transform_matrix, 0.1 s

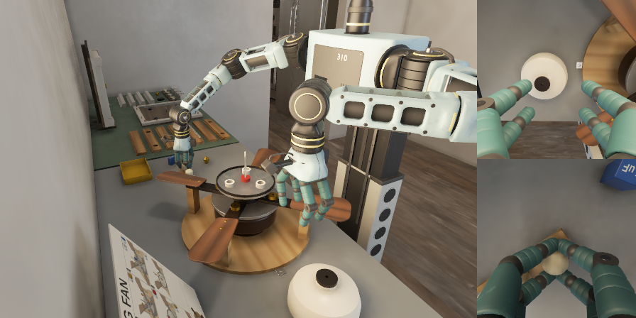R 463 -435 23, 0 0 -100, -59 -81 0, 0, tips 20 -3 130, 19 7 131, -19 5 129, -19 -6 129. L 416 280 260, 0 0 -100, -1 -100 0, 55, tips 19 36 131, 19 -35 131, -19 -35 131, -19 36 130. Base. Camera 746 686 631, -38 -80 -46, -90 43 -1
right matrix: 0.808 -0.589 0.000 0.463 -0.589 -0.808 0.002 -0.435 -0.001 -0.002 -1.000 0.023; gripper: 0.000; thumb: 0.020 -0.003 0.130; index: 0.019 0.007 0.131; middle: -0.019 0.005 0.129; ring: -0.019 -0.006 0.129
left matrix: 1.000 -0.013 0.001 0.416 -0.013 -1.000 0.000 0.280 0.001 0.000 -1.000 0.260; gripper: 0.055; thumb: 0.019 0.036 0.131; index: 0.019 -0.035 0.131; middle: -0.019 -0.035 0.131; ring: -0.019 0.036 0.130
base: 0.000 0.000 0.000

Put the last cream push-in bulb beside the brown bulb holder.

right matrix: 0.808 -0.589 0.000 0.463 -0.589 -0.808 0.001 -0.434 -0.001 -0.001 -1.000 0.023; gripper: 0.007; thumb: 0.019 -0.016 0.131; index: 0.019 0.017 0.131; middle: -0.019 0.017 0.131; ring: -0.019 -0.016 0.131
left matrix: 1.000 -0.013 0.001 0.416 -0.013 -1.000 -0.001 0.280 0.001 0.001 -1.000 0.260; thumb: 0.019 0.035 0.131; ring: -0.019 0.036 0.131
